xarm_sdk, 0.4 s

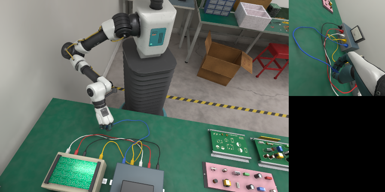R 369 -357 89, 5 -19 -98, 93 38 -2, 9, tips 16 35 125, 24 58 126, 6 58 125, -10 42 58, -22 41 53. Base. Camera 785 -322 870, -58 23 -78, 28 96 8
arm.set_servo_cartesian([369.4, -357.1, 88.9, -178.8, 11.4, 112.4])
arm.set_gripper_position(78)
arm.move_thumb(15.7, 34.6, 124.6)
arm.move_index(24.1, 58.3, 125.9)
arm.move_middle(6.3, 58.5, 125.3)
arm.move_ring(-9.9, 42.1, 57.6)
arm.move_little(-21.6, 41.0, 52.5)
base.move(0.0, 0.0, 0.0)

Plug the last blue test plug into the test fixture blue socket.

arm.set_servo_cartesian([402.4, -373.6, 94.4, -177.7, 10.2, 131.4])
arm.set_gripper_position(0)
arm.move_thumb(16.7, 45.6, 121.6)
arm.move_index(23.1, 52.2, 123.8)
arm.move_middle(6.3, 53.5, 123.3)
arm.move_ring(-9.9, 43.0, 57.0)
arm.move_little(-21.4, 41.8, 51.9)
